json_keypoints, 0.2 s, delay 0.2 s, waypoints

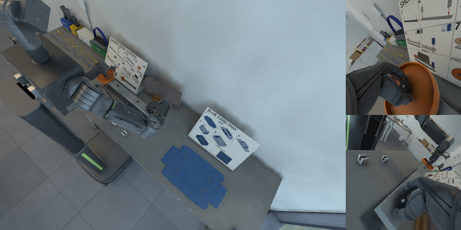R 405 -255 134, 0 0 -100, -21 98 0, 34, tips 13 16 104, 20 62 105, 6 63 105, -8 34 56, -18 33 50. L 413 244 141, 0 -1 -100, -31 -95 1, 33, tips 13 -16 104, 20 -62 105, 6 -62 105, -8 -33 55, -18 -33 50. Base. Camera -64 -666 1251, 44 21 -87, 62 -78 12
{"right": {"points": [404.1, -254.8, 254.4, 410.2, -280.9, 134.4, 398.8, -228.4, 134.5], "thumb": [13.0, 16.0, 104.5], "index": [20.1, 62.1, 105.4], "middle": [5.9, 62.6, 105.4], "ring": [-8.2, 33.9, 55.6], "little": [-18.0, 32.6, 50.2]}, "left": {"points": [412.7, 245.4, 261.4, 404.5, 218.5, 141.8, 420.9, 269.2, 141.1], "thumb": [12.9, -16.4, 104.3], "index": [20.1, -62.4, 105.2], "middle": [5.6, -62.1, 105.3], "ring": [-7.9, -33.3, 55.2], "little": [-17.8, -32.7, 49.8]}, "base": [0.0, 0.0, 0.000]}

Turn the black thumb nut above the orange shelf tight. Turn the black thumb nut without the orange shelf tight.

{"right": {"points": [403.3, -253.8, 255.8, 409.4, -279.2, 135.8, 397.3, -228.7, 135.7], "thumb": [12.9, 17.6, 104.5], "index": [20.0, 60.1, 105.4], "middle": [5.3, 60.7, 105.4], "ring": [-8.3, 34.0, 55.1], "little": [-17.7, 33.0, 49.8]}, "left": {"points": [411.5, 244.9, 261.9, 403.6, 219.5, 142.0, 418.8, 269.4, 141.8], "thumb": [12.8, -17.9, 104.3], "index": [19.8, -60.9, 105.2], "middle": [5.6, -60.1, 105.3], "ring": [-7.9, -33.4, 54.6], "little": [-17.7, -32.7, 50.0]}, "base": [0.1, 0.0, 0.000]}
